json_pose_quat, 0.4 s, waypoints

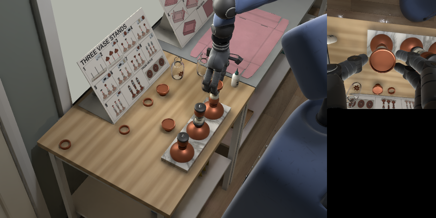R 608 -314 181, -2 1 -100, -33 94 2, 57, tips 0 -40 177, 15 39 178, -15 39 178. Base. Camera -178 660 1399, 50 -45 -74, -66 -75 1
{"arm": {"position": [0.608, -0.314, 0.181], "rotation": [0.012, 0.170, -0.985, -0.006], "gripper": 0.057, "thumb": [0.000, -0.040, 0.177], "index": [0.015, 0.039, 0.178], "middle": [-0.015, 0.039, 0.178]}, "base": [0.000, 0.000, 0.000]}

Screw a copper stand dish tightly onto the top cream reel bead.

{"arm": {"position": [0.610, -0.313, 0.182], "rotation": [0.013, 0.541, -0.841, -0.003], "thumb": [0.000, -0.041, 0.177], "index": [0.015, 0.040, 0.178]}}
